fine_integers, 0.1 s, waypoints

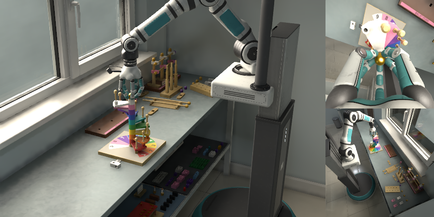R 493 385 1017, 0 0 -100, -52 -85 0, 25, tips 0 -20 147, 19 -6 147, 11 17 148, -13 17 147, -19 -5 148. Base. Camera -553 2126 1865, 41 -81 -41, -89 -45 0
49257,38520,101708,30220,-8566,25,2511,0,-1988,14682,1876,-562,14686,1125,1731,14759,-1253,1703,14681,-1862,-539,14752,0,0,0

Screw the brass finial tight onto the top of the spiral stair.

49249,38501,101649,31330,-2067,7,2733,0,-2179,14685,2075,-614,14688,1330,1826,14762,-1397,1796,14674,-2015,-645,14756,-7,-24,-5
